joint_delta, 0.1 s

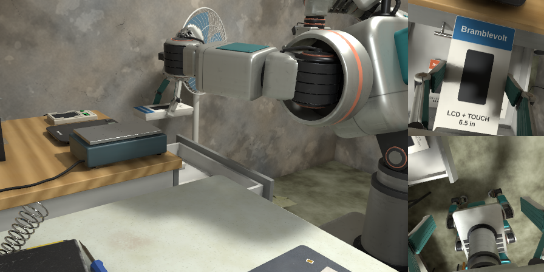R joints 140 19 -85 118 -96 110 -115, 411 -42 404, 0 0 -100, 0 -100 0, 144. L joints 115 22 -86 64 127 -143 4, 748 303 289, 1 41 -91, 100 0 1, 99. Torso joints 135. Camera -395 960 611, 77 -57 -30, -58 -81 3

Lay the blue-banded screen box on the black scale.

R499500499500500500500501 L516573502522500496447493
